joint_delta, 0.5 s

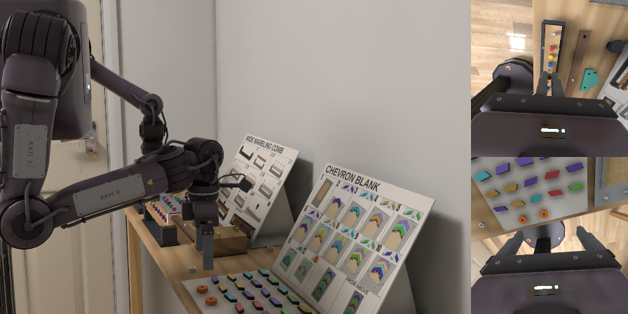R joints -12 1 -18 117 -9 -106 27, 360 -104 124, 0 0 -100, 0 -100 0, 110. L joints 88 99 -121 99 -56 -5 8, 280 533 99, 0 0 -100, 99 16 0, 8. Torso joints 850. Base. Camera 229 -1284 531, 16 97 -17, 99 -17 -1

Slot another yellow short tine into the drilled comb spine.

L476465470473554512508511 B500500500
